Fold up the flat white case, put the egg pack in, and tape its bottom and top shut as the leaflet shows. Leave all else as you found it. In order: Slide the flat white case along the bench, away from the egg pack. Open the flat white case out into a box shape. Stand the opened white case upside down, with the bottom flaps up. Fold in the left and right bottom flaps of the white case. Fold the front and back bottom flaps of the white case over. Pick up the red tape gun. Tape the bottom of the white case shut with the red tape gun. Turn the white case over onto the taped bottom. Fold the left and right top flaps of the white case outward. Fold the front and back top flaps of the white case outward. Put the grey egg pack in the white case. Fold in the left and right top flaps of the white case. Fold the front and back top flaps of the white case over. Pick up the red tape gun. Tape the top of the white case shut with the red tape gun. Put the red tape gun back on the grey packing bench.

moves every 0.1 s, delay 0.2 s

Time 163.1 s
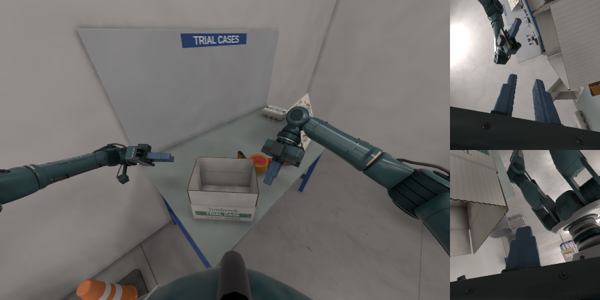C538 R538590327460575448570488430000e603558295 L457584352600500496503582557024e389555286

R528508510511487498500e509486497
R529507511511486498500e508488497
R527506510510487498500e507491497
R517503506506492498500e505497496
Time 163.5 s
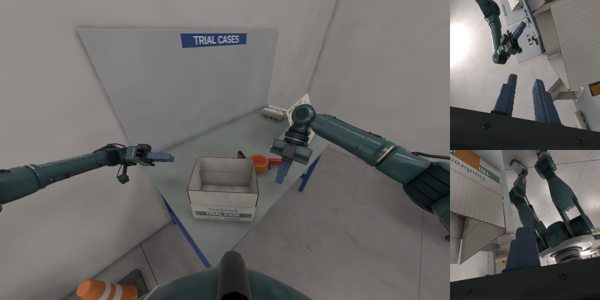C538 R549594331472585455583498444000e607553293 L457584352600500496503582557024e389555286

R506501502502497499500e502499498
hold
hold
B500499501
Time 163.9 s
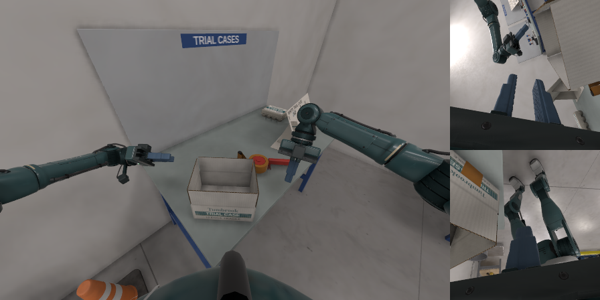C538 R555595333478588459588500453000e608552293 L457584352600500496503582557024e389555286

B499495510
B497487526
B496479542
B495473551
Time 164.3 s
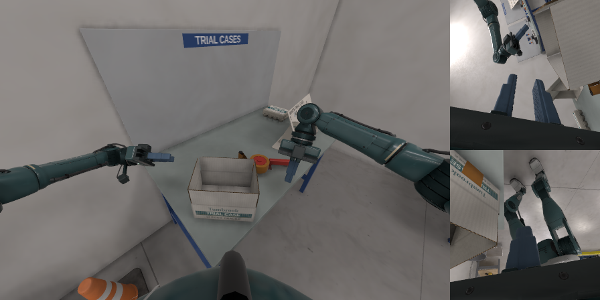C538 R555595333478588459588500453000e608552292 L457585351600500496503582557024e389555287

B495472554
B495475549
B496483536
B498491518
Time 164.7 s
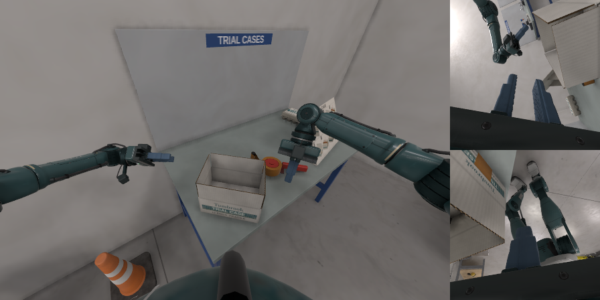C538 R555595333478588459588500453000e608552293 L457584352600500496503582558024e389555286

B501496511
B505495521
R500500500 B509491540
B511487553
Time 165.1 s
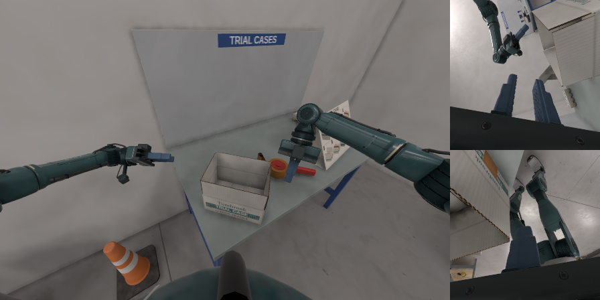C538 R555595333478588459588500453000e608552293 L457584352600500496503582558024e389555286

B512486557
B511487552
B508491537
B504495519
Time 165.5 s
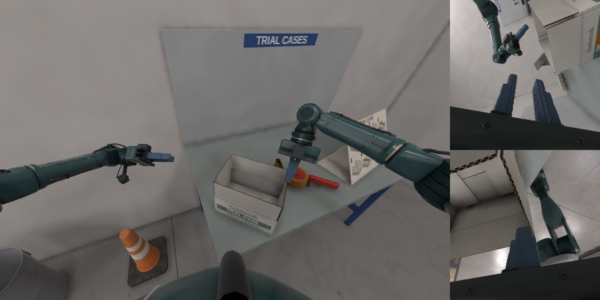C538 R555595333478588459588500453000e609552290 L457584352600500496503582557024e389555288

hold
hold
hold
hold
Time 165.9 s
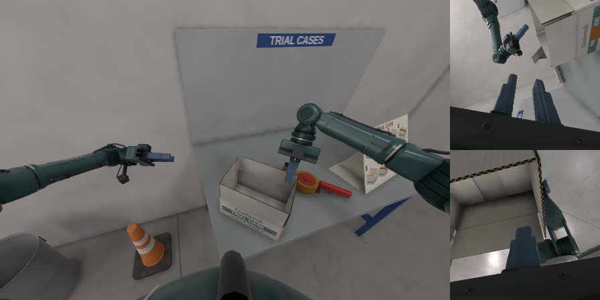C538 R555595333478588459588500453000e608552293 L457584352600500496503582558024e389555286

hold
hold
L502500499502501500500
L504501498505502501500
L505502497507503502500
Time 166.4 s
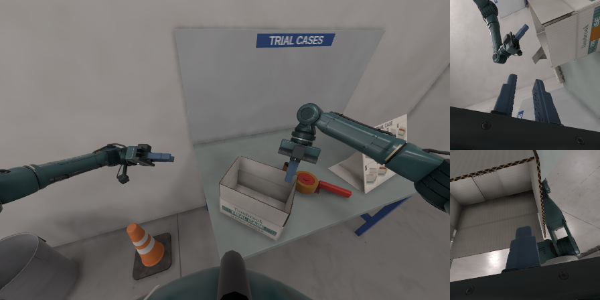C538 R555595333478588459588500453000e608552293 L457584351600500495503581558024e389555286

L507502496510503502500
L509502495513504502500
L511503494515506502500
L512504493518508503500
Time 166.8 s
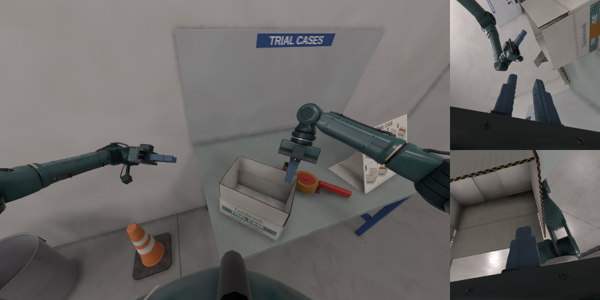C538 R555595333478588459588500453000e608552293 L460585350600503492503574567024e390555287

L513505492521508503500
L515505491523510502500
L515505491525511502500e506496507
L516506491527512502500e506495507
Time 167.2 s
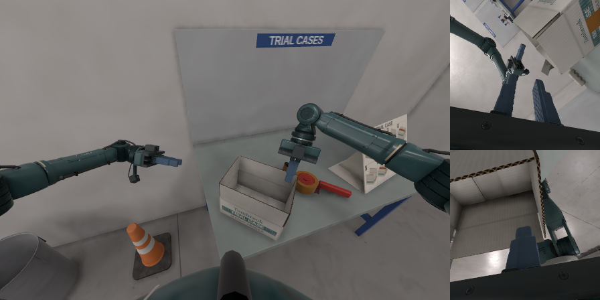C538 R555595333478588459588500453000e608552293 L466587346597512481511548587024e392556289

L516507490530514501500e507497508
L516507489532516500500e508498509
L516507489533518499500e509497509
L516508490535520499500
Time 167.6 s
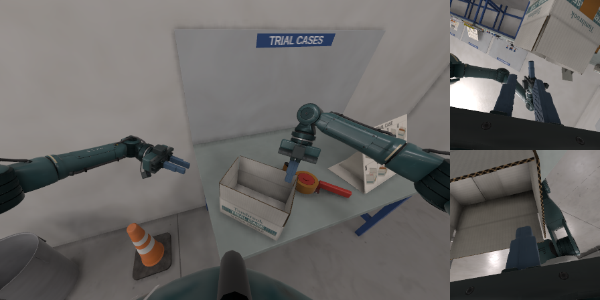C538 R555595333478588459588500453000e608552293 L473590342592525470530506595024e395554293

L515509490536522498500
L514508491537524497500
L514508492538526495500e510495509
L513508493538528494500
